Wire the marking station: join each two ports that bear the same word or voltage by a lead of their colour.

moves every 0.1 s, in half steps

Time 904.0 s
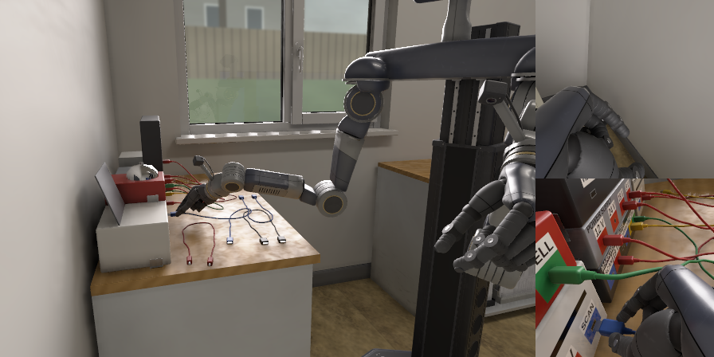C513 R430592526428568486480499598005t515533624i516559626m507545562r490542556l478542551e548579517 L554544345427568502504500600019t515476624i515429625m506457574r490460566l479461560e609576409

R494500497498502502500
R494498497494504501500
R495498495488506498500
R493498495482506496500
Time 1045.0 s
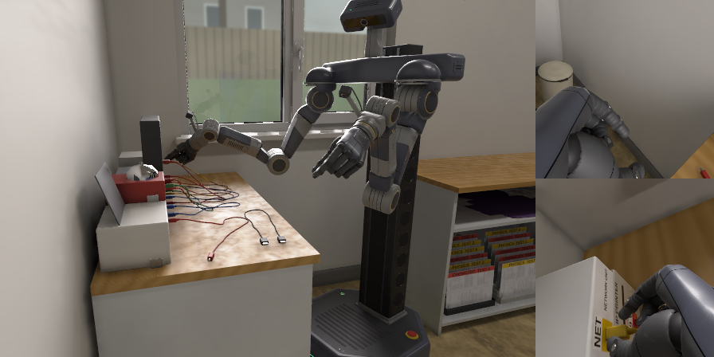C513 R400566620415550481495528596011t515529625i515565625m506544574r490540566l478539560e511570620 L529544455427568506509500600019t515476624i515429625m506457574r490460566l479461560e587576515

R537468509518482498500
R545468510529476498500
R549468509533472496500
R563470500531474496500
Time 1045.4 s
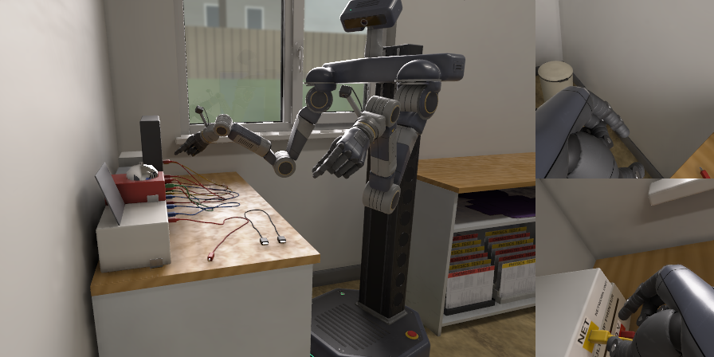C513 R410559621420556477478508597011t515529625i515565625m506544574r490540566l478539560e518574624 L530544455427568506509500600019t515476624i515429625m506457574r490460566l479461560e587576515

R578476488523480497500
R594482476513488496500
R603488468
R603494457503500496500
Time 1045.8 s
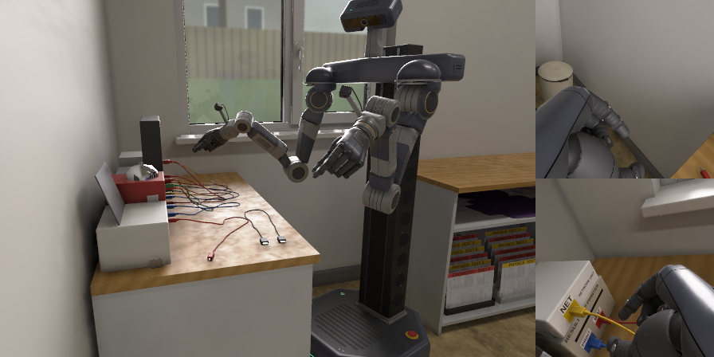C513 R431556616424560476470500596011t515529625i515565625m506544574r490540566l478539560e530579622 L530544455427568506509500600019t515476624i515429625m506457574r490460566l479461560e587576515

R592500448501502496500
R568512427501500496500
R547524405501500496500e503502492
R538528396501500496500
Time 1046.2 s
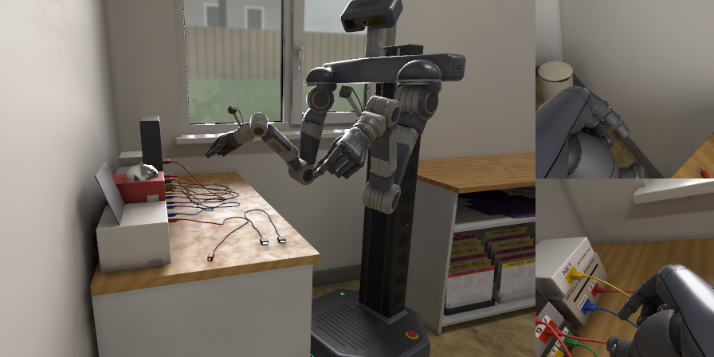C513 R445560598425563477471500596011t515529625i515565625m506544574r490540566l478539560e537581620 L530544455427568506509500600019t515476624i515429625m506457574r490460566l479461560e587576515

R532530399501500496500
R509538406
R483546415500500498500
R455552427
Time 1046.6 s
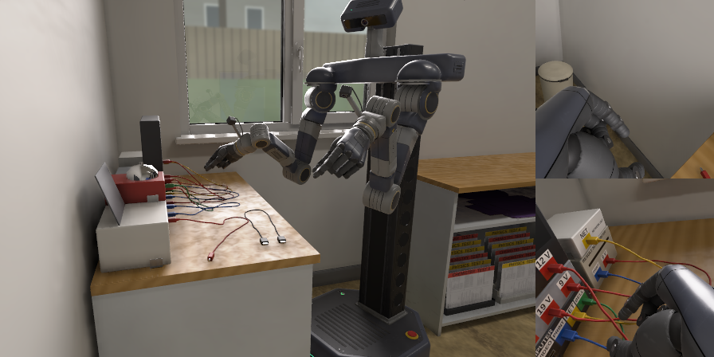C513 R444569578426564478471499596011t515529625i515565625m506544574r490540566l478539560e531579616 L530544455427568506509500600019t515476624i515429625m506457574r490460566l479461560e587576515

R435558441
R425564460498500502500
R422566477
R434558493498498502500e472488498
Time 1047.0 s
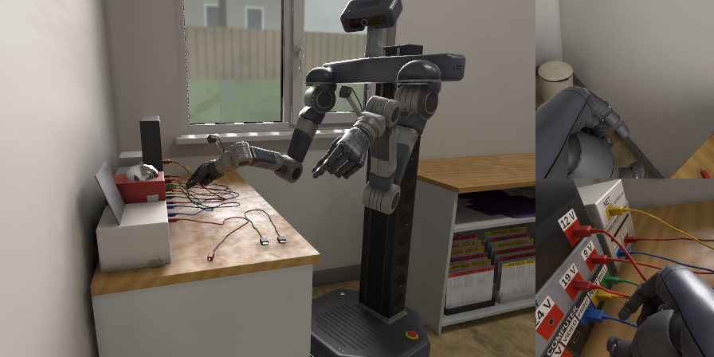C513 R428583570426563478471500596011t515529625i515565625m506544574r490540566l478539560e522576612 L530544455427568506509500600019t515476624i515429625m506457574r490460566l479461560e587576515

R449544505497498504500
R464528511
R480516511500500502500
R490508511500500502500
